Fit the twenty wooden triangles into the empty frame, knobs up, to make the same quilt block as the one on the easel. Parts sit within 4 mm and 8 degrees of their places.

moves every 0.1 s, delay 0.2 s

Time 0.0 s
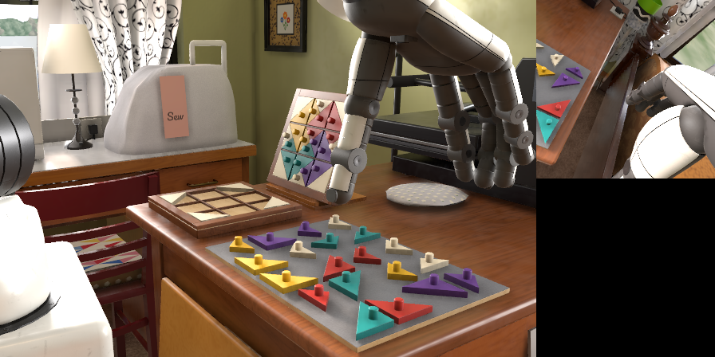C514 R534529385500600500589500545136t521485675i530648677m506649678r482650673l460647646e413436398

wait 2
Ri501500500m501500500r500485502l500497502
Ri503500500m502500500r501441491l502469509
Rm503500500r502418458l509424494
Ri502501500r503434425l510416453
Rr502473443l505453435
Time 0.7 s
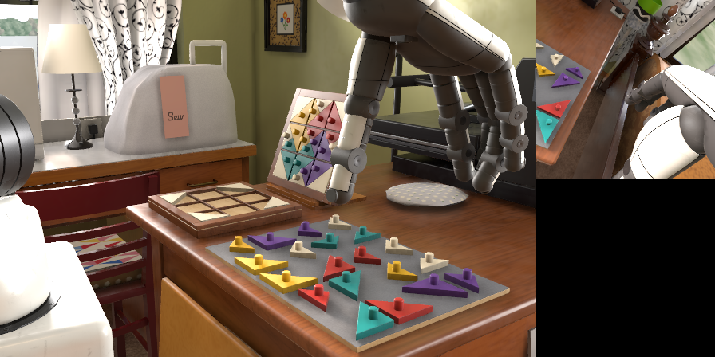C514 R534529385500600500589500545136t521485675i533648677m508649678r483584658l464604654e413436398

Rr501495474l502489452
Rl500500485
Ri501499500r501500493l501500494
R500500501t500506502i501494501m500494500
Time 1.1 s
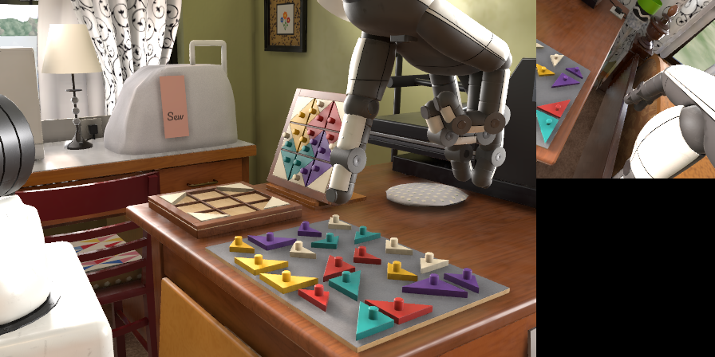C514 R534529385500600500589500545136t521484675i533648677m509649678r485556600l470554588e413436398

R499501503t500511501i500490500m500488500r500501496
R499503507500499500500t500511501i500494499m500488500
R499504511500498500500t500511500i500496498m500488500
R499506515500497500500t500511500i500493499m500488500
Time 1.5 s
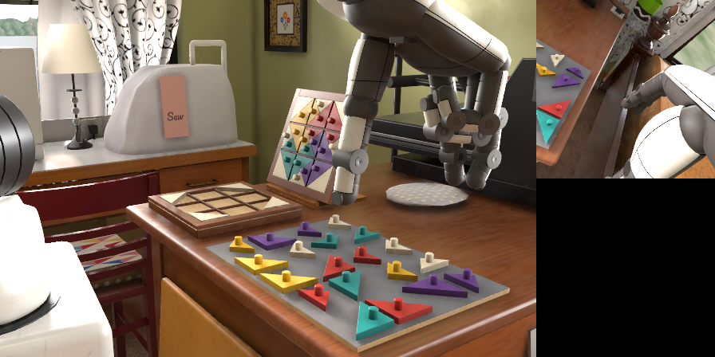C514 R534530386500600500589500545123t522493677i533636680m509640678r486557594l470555585e413436398

R498507517500497499500t500511500i500489500m500488500
R498508519501497499500t500511500i500489500m500488500
R498509521501497499500t500511500i500489500m500488500
R498510522501497500500t500510500i500489500m500488500
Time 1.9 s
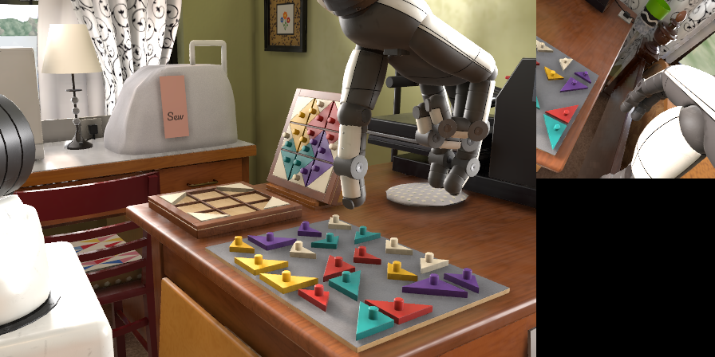C514 R534533394501600500587499549093t522509677i533624678m509622678r486557594l470555585e412436398

R497510522501496500500t500509500i500489500m500488500
R498510522501496499500t500509500i500488500m500488500
R498510522501497499500t500509500i500488500m500488500
R498510520500497499500t500510500i500488500m500488500
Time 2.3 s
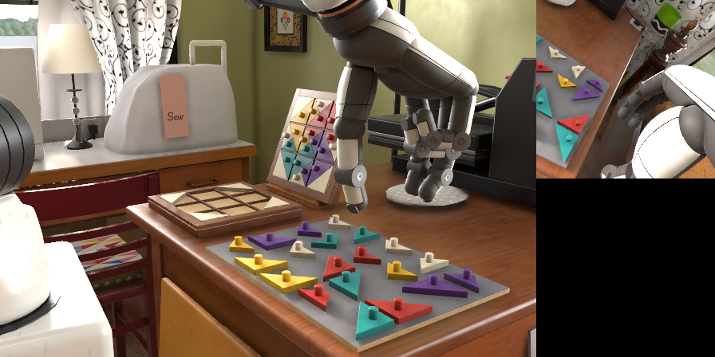C514 R533538404501600501584499554065t522521677i533609678m509606678r486557594l470555585e412436397

R498510519500497499500t500510500i500487500m500494500
R498509517501497500500t500511500i500494500m500495500
R499508514501498500500t500511500i500495500m500496500
R499506511501498499500t500507499i500495499m500494499r500500498l500500499
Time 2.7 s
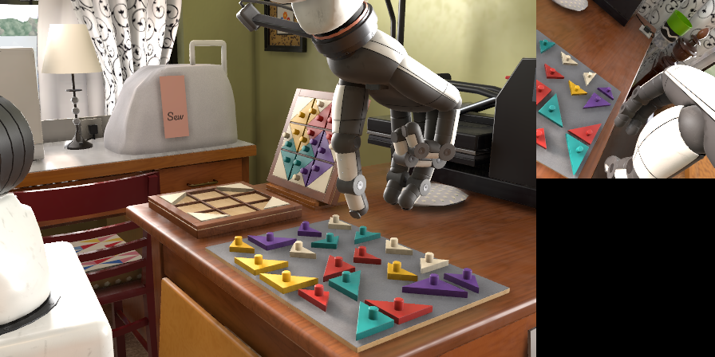C514 R532542412501600501582499558039t522534677i533594678m509595678r486557594l470555585e413436397

R499505510t500501500i500498500m500498500r500500499l500501500
R499504507501499500500t500504499i500498499m500498499
R499503504t500501500i500501500m500501500r500500501
hold
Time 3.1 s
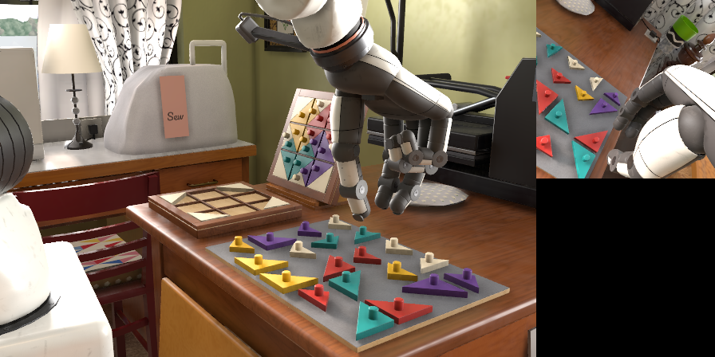C514 R532545416502600501580498559028t522541677i533591678m509590678r486557593l470556585e414436396

Rl500499500
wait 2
R500501500
R500505500e500505500
R499512500e499513500
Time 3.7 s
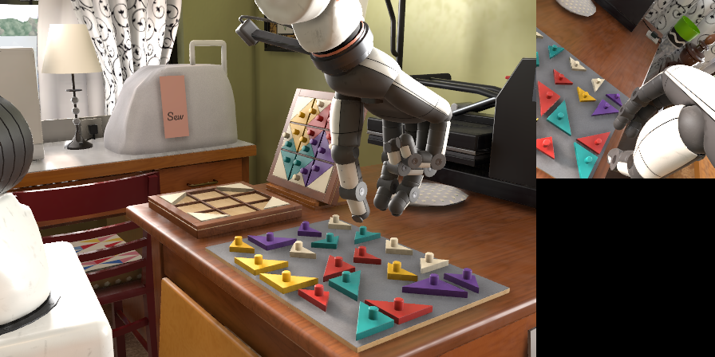C514 R532545417502600502580498559028t522542676i533591678m509591678r486557594l469555585e415436396

R499519500e499519500
R500524500e501521500
R500526499e502521500
R500523499e501521500
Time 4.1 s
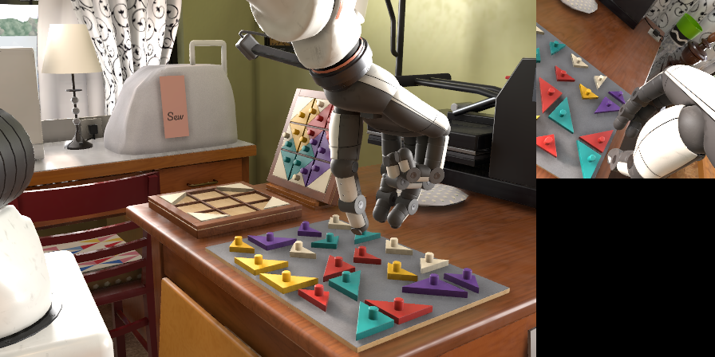C514 R532552417502600502580498559028t522542676i533591678m509591678r486557594l469555585e415443396

R500521500e500521500
R500520500e499521500
R500519500e499521500
R499519500e498521500
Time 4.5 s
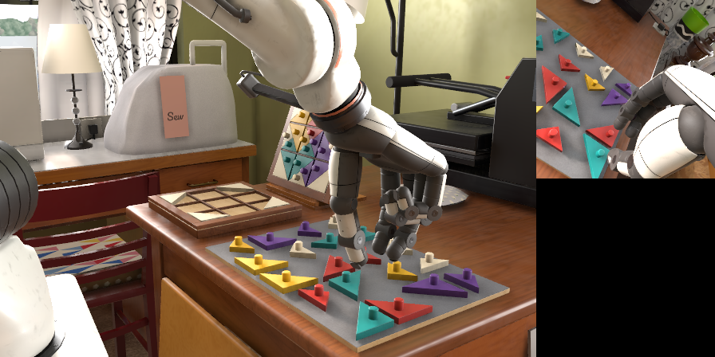C514 R532563417502600502580498559028t522542676i533591678m509591678r486557594l469555585e416453396

R499516500e497521500
R500509499e496516500
Re498507500
hold
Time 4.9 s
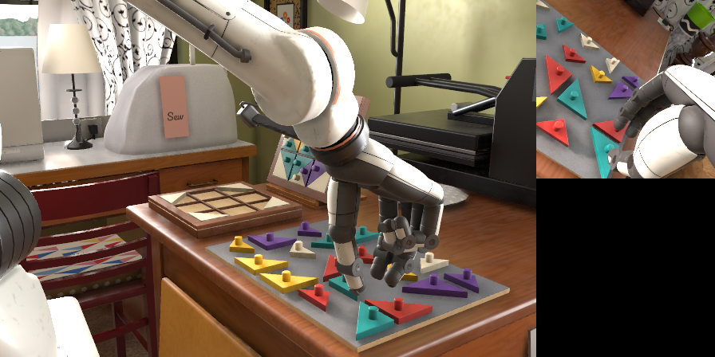C514 R532571417502600502580498559028t522542676i533591678m509591678r486557594l469555585e415461396

R499500500
hold
hold
R500501500t500504500i500496500m500496500
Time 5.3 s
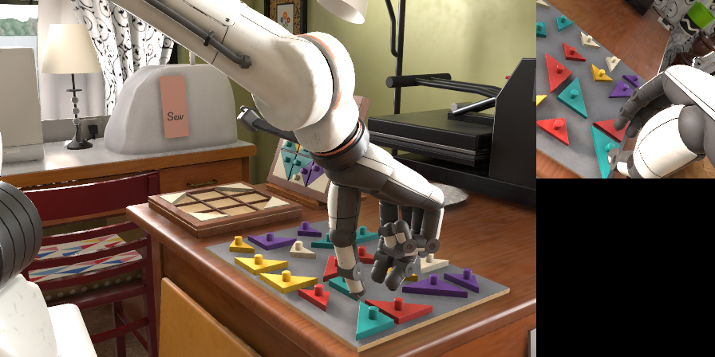C514 R532570417502600502580498559028t522542676i533591678m509591678r486557594l469555585e415461396

R500504500
R499505499t500504500i500496500m500496500
R499505499i500499500m500499500
R499505499t500509498i499496499m500496499r500501497l501501497
R499506499t499500500i500499500m501500500r500500499l501500500
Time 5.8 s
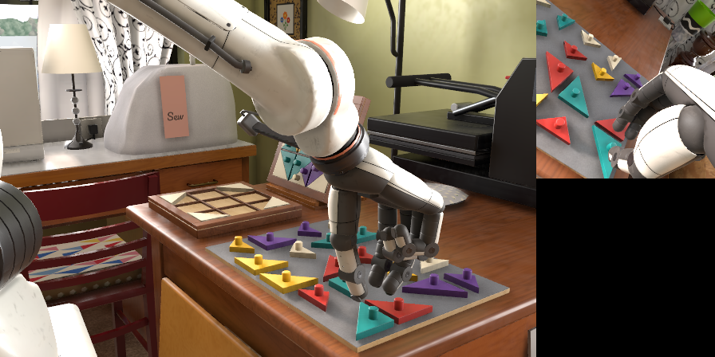C514 R532572417502600502580498559020t522546676i533587678m509587678r486557594l469555585e416461396

R499505499t500506498i500496499m500497499r500500498l501500499
R499505499t500497501i501500501m500500501r500500502l500500501
R500505499t500502500i500499500m500499500r500500501
R500506500t500506499i499498499m500497499r500501497l500501497
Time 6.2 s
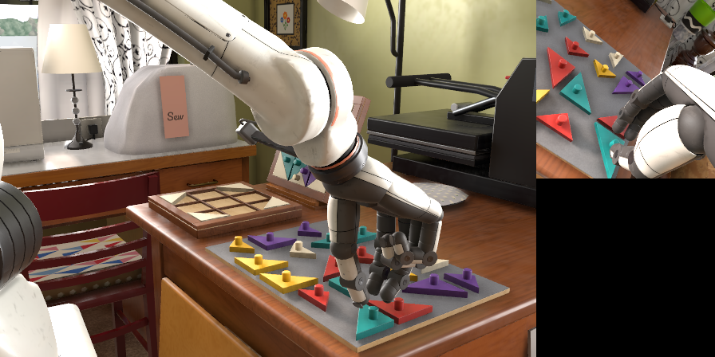C514 R532575416502600502580498559012t522551675i533584677m509584677r486557592l470555584e417461396

R499506500t500498501i500501500m500501500r500500501l500500501
R499505500r500500502
R500505499m500502501r500500502l500500502
R500505500l501500500
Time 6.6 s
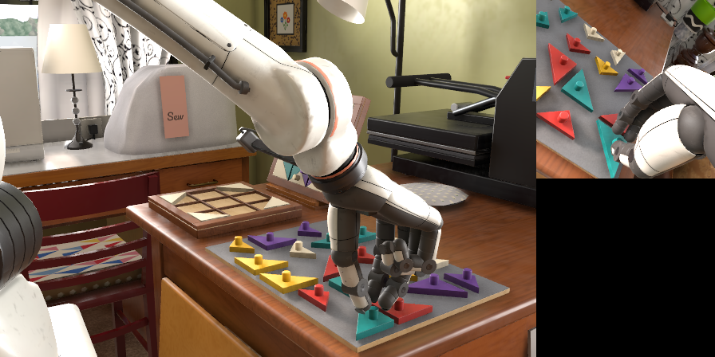C514 R532577416502600502580498559011t522551676i533584677m509584677r486557593l469556584e418461396

R500505500
R500505500
R500505499
R499499500
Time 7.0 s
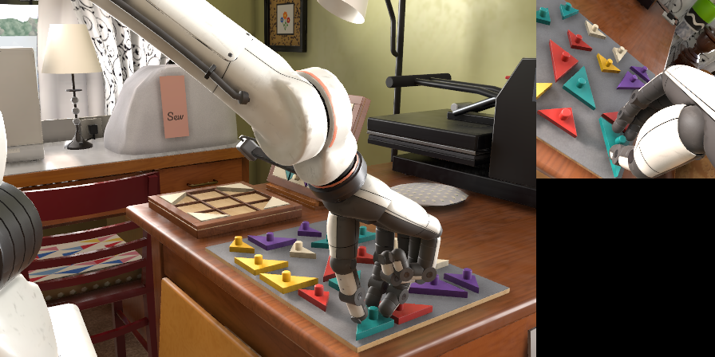C514 R532579416502600502580498559016t522548677i534585678m509585678r486557594l470556585e419461396

hold
R500500500
hold
hold
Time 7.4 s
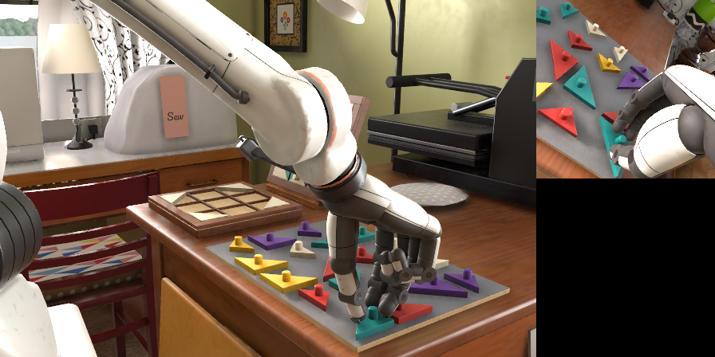C514 R532579416501600502580498559016t522548677i534585678m509585678r486557594l470556585e419461396

hold
Rt499506500i500496500m500495500
R500501500
Rt500506500i500495500m500499500
Rt500506499i500495500m500502499
Rt500506500i500495500m500502500
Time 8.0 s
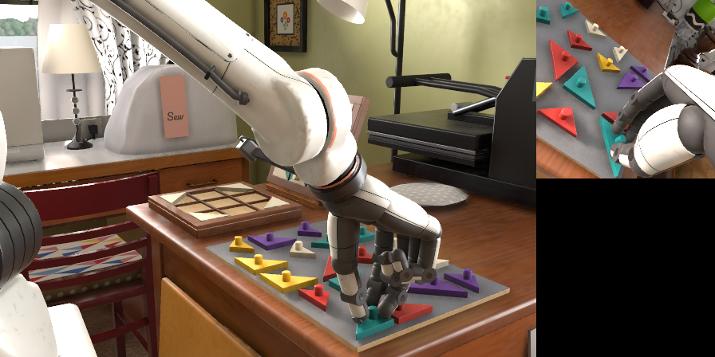C514 R532579416502600502580498559009t521551677i534582678m509582678r486557594l470556585e419461396

Rt500500499i500495500
Rt500501499i500499500m500499500
Rt501505498i499498499m500497499r500500498l500500499
Rt501509497i499497498m500496498r500500496l500500496
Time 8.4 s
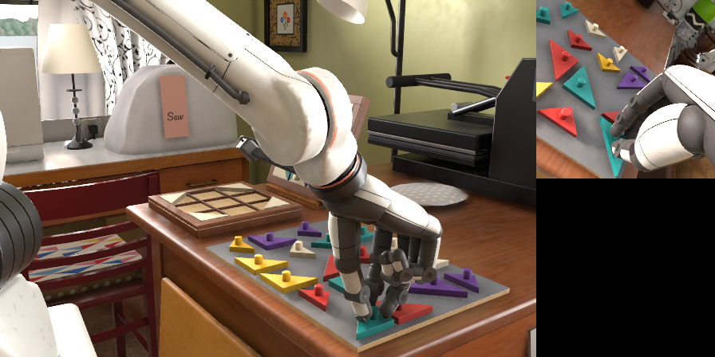C514 R532579416502600502580498559004t521555677i534576678m509584678r486557594l470556585e419461396

Rt501510497m500496498r500500496l501500496
Rr500500496l501501496
Rr500500496l501501496
R500499500t501507498m499495498r500500496
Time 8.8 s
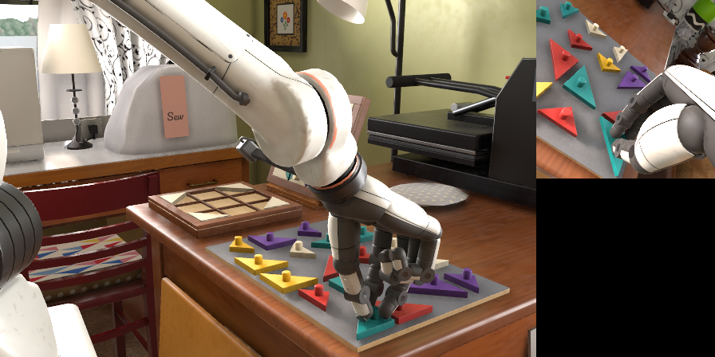C514 R532579416502600502580498559001t521558676i534576677m509583678r486557590l470556581e419461396

R500492500r499501496l500501497
R499484500r499501496l500501497
R497477503
R494477509r500501497l500501497
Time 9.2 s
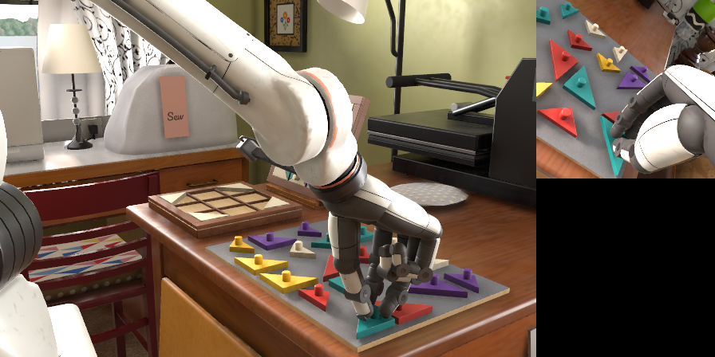C514 R532577416502600502580498559000t521558676i534576677m508583678r486558584l470557576e417461396

R488479521
R480483534499500499500t500507498r500502498l500501498
R474489543
R471494549500499500500
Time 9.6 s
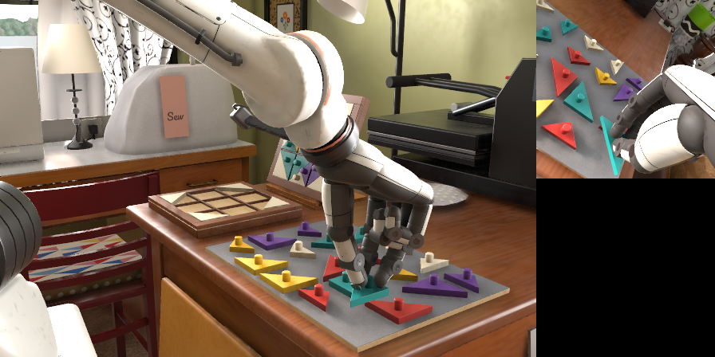C514 R528568423502600501581497559000t521558676i534576677m508583677r486559581l469559573e407462396

R469497551r499502499
R469499551
R470499550
R471500550
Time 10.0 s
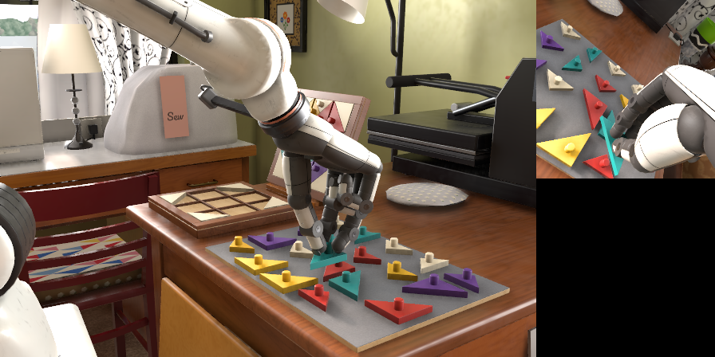C514 R515566444503600500580498560000t521558676i534576677m508583678r486561580l469559572e398464389

R471500549
R471500550
R471500550
R470500551
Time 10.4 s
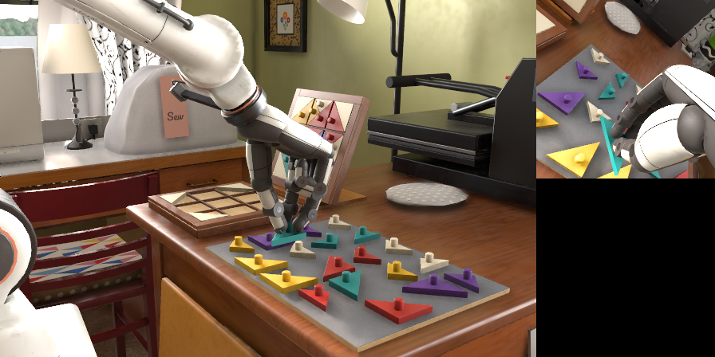C514 R502566466503600500580497560000t521558676i534576677m508583678r485561580l469559572e402464383

R469500552
R469500552
R470500551
R470500552501501501500
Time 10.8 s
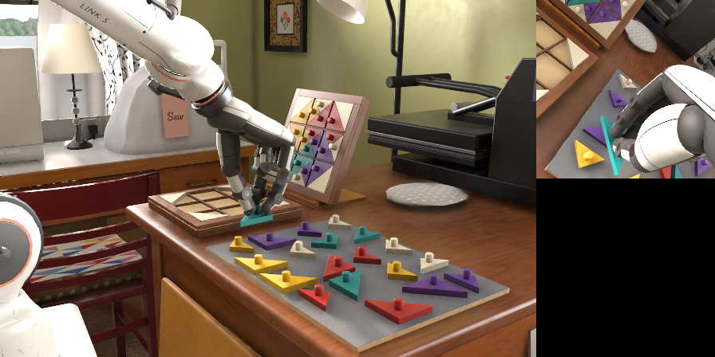C514 R489565489503600500580497560000t521558676i534576677m508583678r485561580l469559572e411462386

R470500551
R470500552
R471501551
R471502550
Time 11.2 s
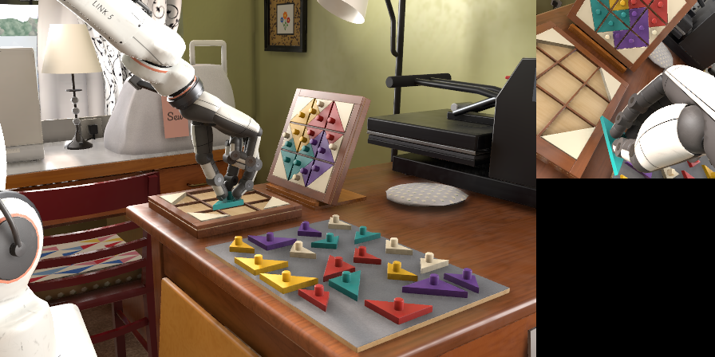C514 R476565512503600500581497559000t521558676i534576677m508583678r485561580l469559572e419461400

R471503549
R471504548
R476505541
R481505533
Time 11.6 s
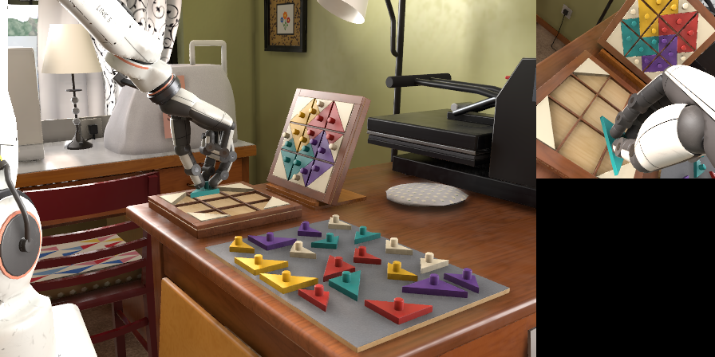C514 R463567534503600500581498559000t521558676i534576677m508583678r485561580l469559572e421464418

R489504519
R495503509
R498501503t499505498i499499500
Rt499504499m501497499
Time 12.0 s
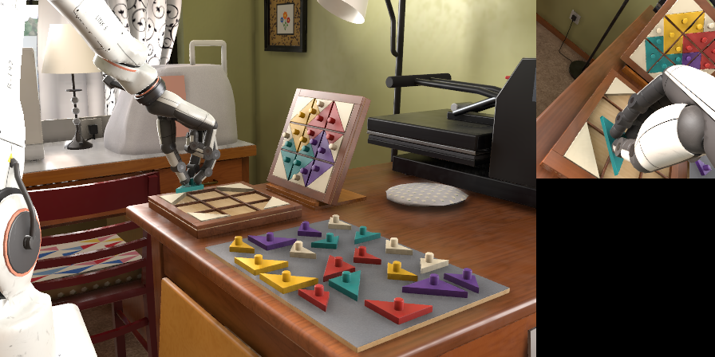C514 R455569547503600500581498559000t521558676i534576677m508583678r485561580l469559572e421467427

Ri500499500
R501499498501500500500
Rm500496498
hold
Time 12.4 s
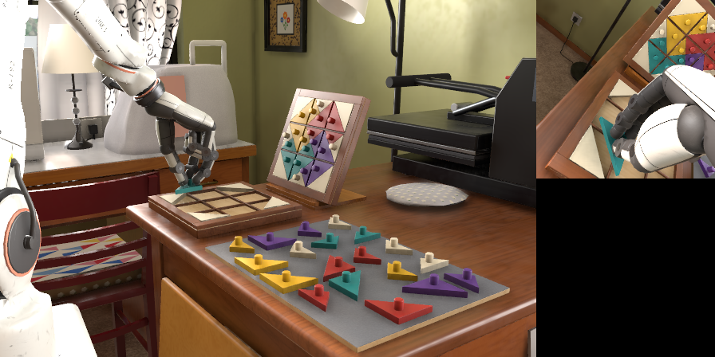C514 R455570548502600501580498559001t520558676i533575678m509584678r485561580l469559572e421467427

hold
hold
R500498499
R500498498
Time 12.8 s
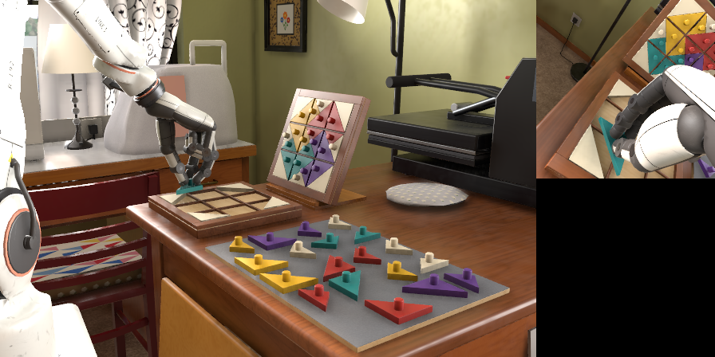C514 R455570547502600501580497559001t520558676i534575678m509584678r485561580l469559572e421467427

hold
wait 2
R500500499
R499502499499501499500
R497503499
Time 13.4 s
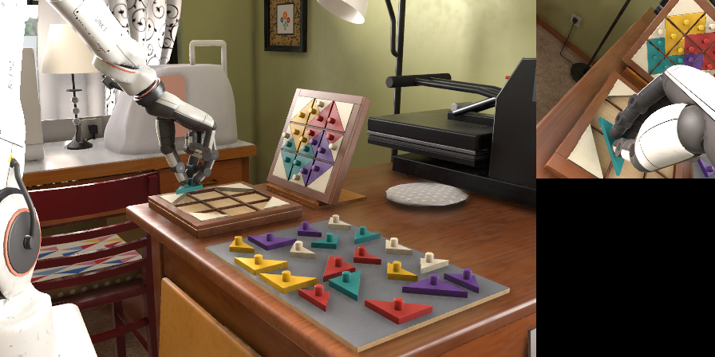C514 R455569547502600501581497559001t520558676i534575678m509584678r485561580l469559572e421467427

R497504500499501499500
R497504500498502500500
R497504500498502500500
R498504499
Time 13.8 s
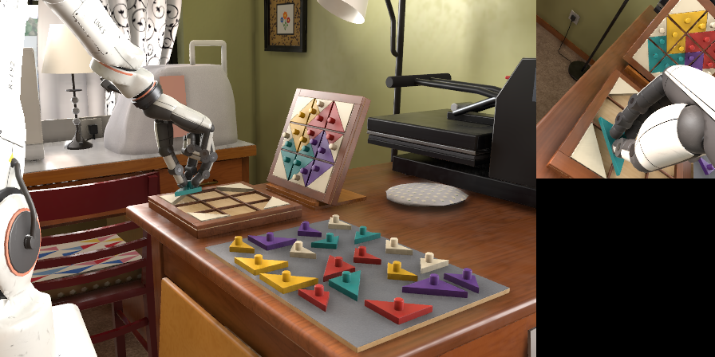C514 R454571547504600499582497558001t520558676i534575678m509584678r485561580l469559572e420468429

R499505499499500499500
R500505499
R499504499
R498502497499500500500
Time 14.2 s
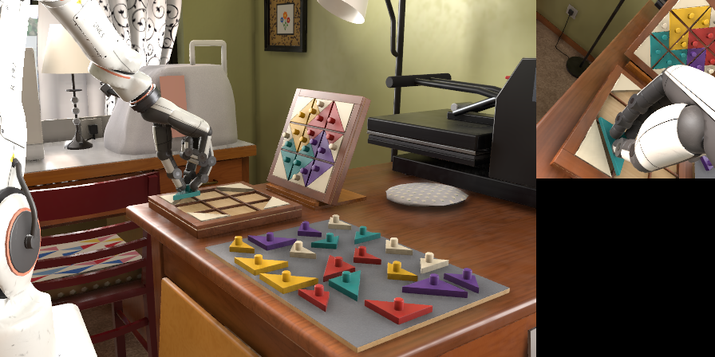C514 R453574547504600497582498557001t520558676i534575678m509584678r485561580l469559572e420468431

R498501497498500499500
Rt501505498i500501500l501500501
R499500500
R499500502
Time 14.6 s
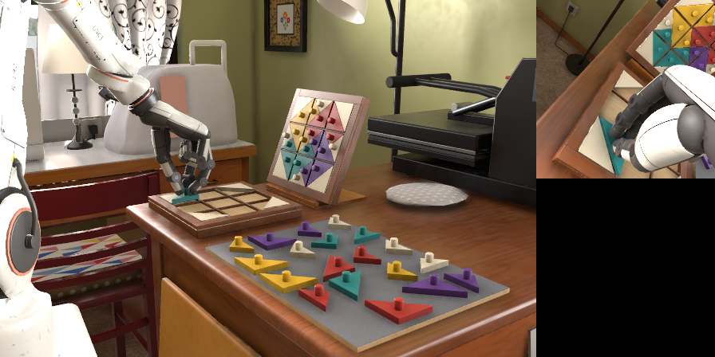C514 R453575547505600495582498557001t521558676i534575678m509584678r485561580l469559572e420469431

R499500504
R500500503501500501500
R501501499504500502500
R501502497505500502500
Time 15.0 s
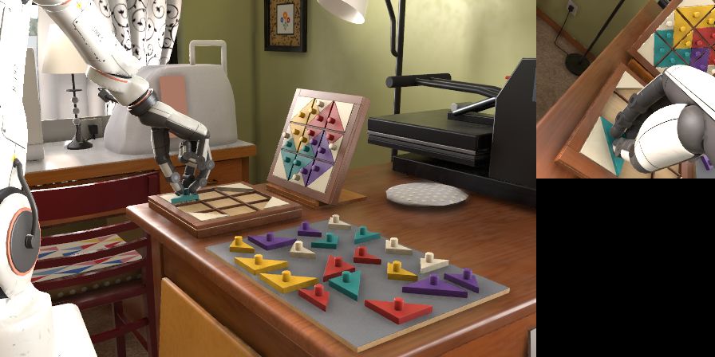C514 R452575548505600495582498557001t521558676i534576678m509584677r485561580l469559573e420469433

R501502496504500502500
R501502496503500502500
hold
hold
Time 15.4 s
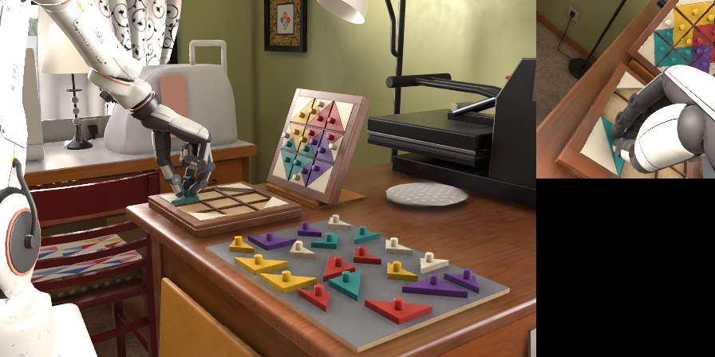C514 R453576548502600501582498557001t521558676i534576678m509584677r485561580l469559573e420468430

hold
Rt500503499i500499500m500497499
R500498499t500501500i500499500m500499500
Rt500499500i500501500m500501500l500500501
R500498499t500499500i500502500m500501500l500500501
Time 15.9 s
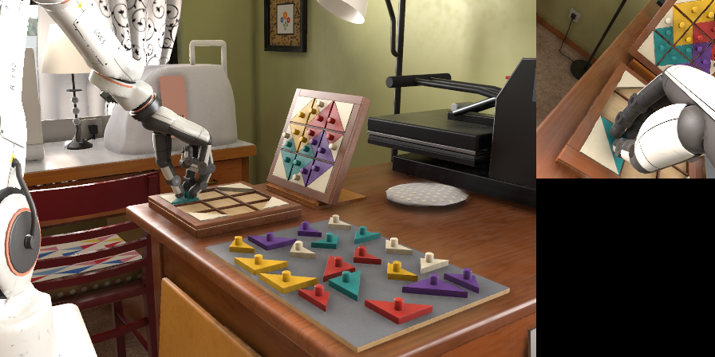C514 R453577547501600502582498557001t521558676i534576678m509584678r485561580l469559573e420468429

R500498499t500498500i500503500m500502500l501500500
R500496499t500497500i500503500m500502500l501500500
R500491499t500493500i500508500m500506500r500499502l501499501
R501485499t500488500i500512500m500509500r500500505l500499502
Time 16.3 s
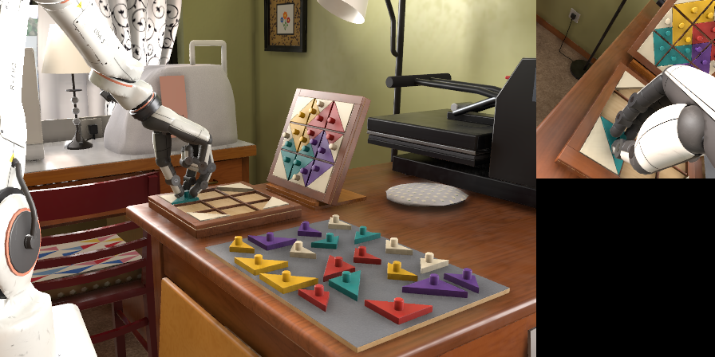C514 R453576547501600502582498557006t521556676i534579678m509586678r485561580l469559573e420468429

R504482498t500489501m500506500r500499506l501497505
R509483495m500502500r500499504l501498508
R522486489499500499500m500498500r501496506l501498506
R536491483r500497505l501499505
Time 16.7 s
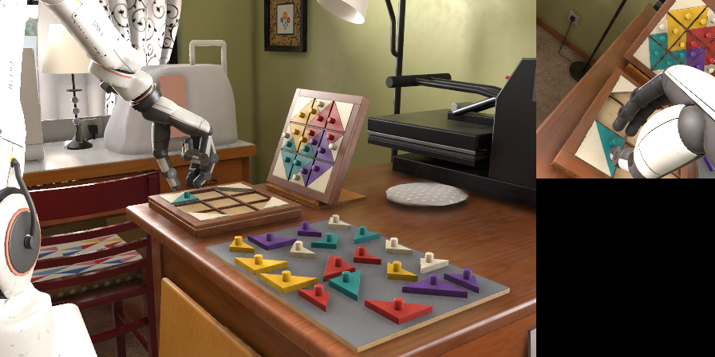C514 R454570547502600502582498557028t521543677i534590678m509594678r485560586l469557577e420467426

R546496479t500499500m500498500r500498505
R552498476r500500503l501500502
R555499475r500500502
R554499475500499499500
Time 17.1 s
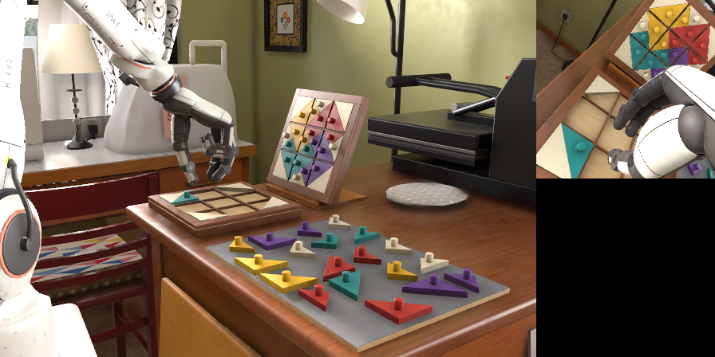C514 R471567540502600501582498557028t521542677i534591678m509592678r486557592l470555584e424465421

R555499475
R555499475
R554501476
R553503476500500500500
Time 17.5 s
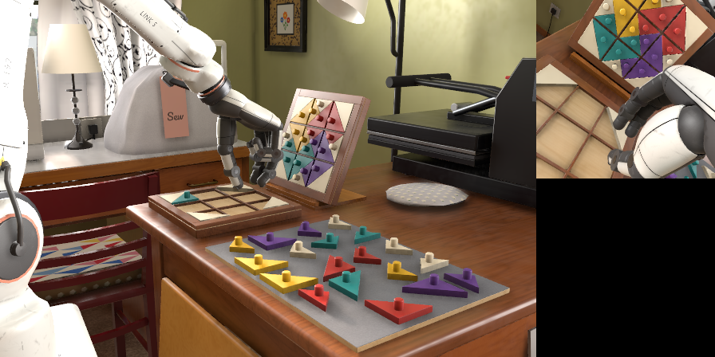C514 R495567529502600501581498558029t521541677i534591678m509591678r486557593l470555584e429465418

R553506476
R551507477501500499500
R542509480
R532508484
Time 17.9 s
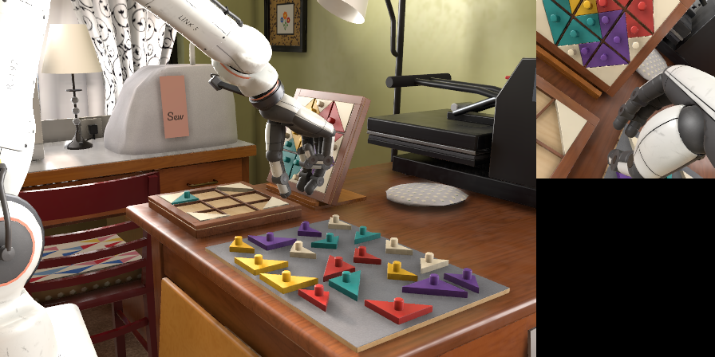C514 R518569519501600501581498558029t521541677i534591678m509591678r486557593l470555584e436466419

R520506490
R509504495500500499500
R502501498
hold
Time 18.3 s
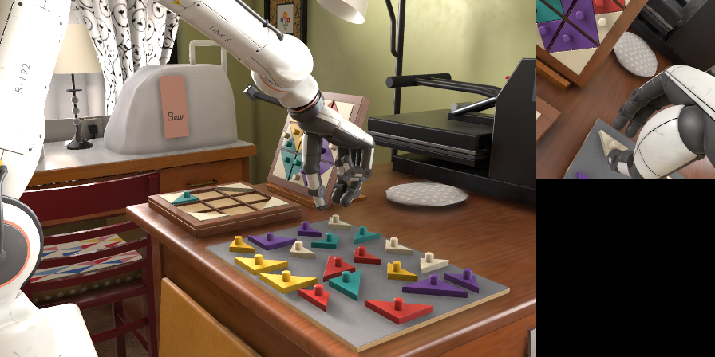C514 R531573513502600502581498558029t521541677i534591678m509591678r486557593l470555584e440468420

R499499499500500499500
hold
hold
hold
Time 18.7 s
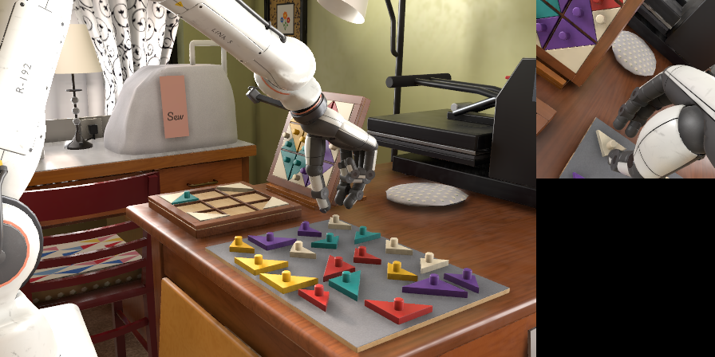C514 R531573513503600501581497559029t521541677i534591678m509591678r486557593l470555584e440468420

hold
hold
R499498499
hold
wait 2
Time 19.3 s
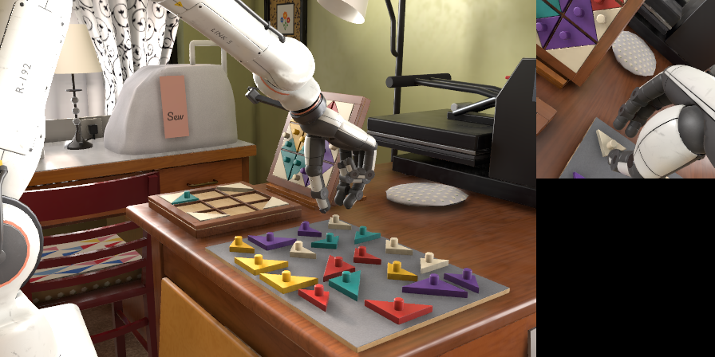C514 R531573513503600501581497559029t521541677i534591678m509591678r486557593l470555584e440468420

R499504499t500506500i500496500m500495500
R498510499
R498513499t500506500i500496500m500495500
R498511499t500505500i500496500m500495500
R499508499t500505500i500496500m500495500
